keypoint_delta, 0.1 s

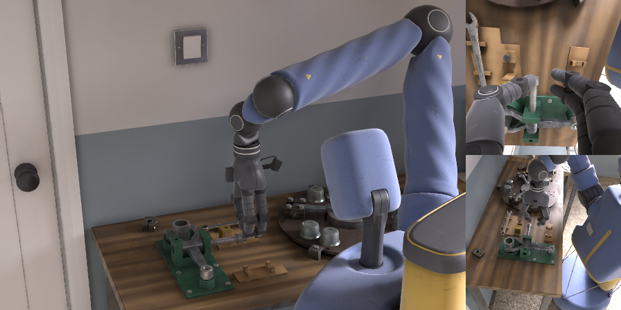R 27 796 1493, 1 100 -1, 35 -2 -93, 23, tips 0 -24 176, 15 22 178, -15 23 178. Camera 877, 0 38 92, 100 1 0

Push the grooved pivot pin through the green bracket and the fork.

R512518498499500499495501507t500500500i500500500m500499500
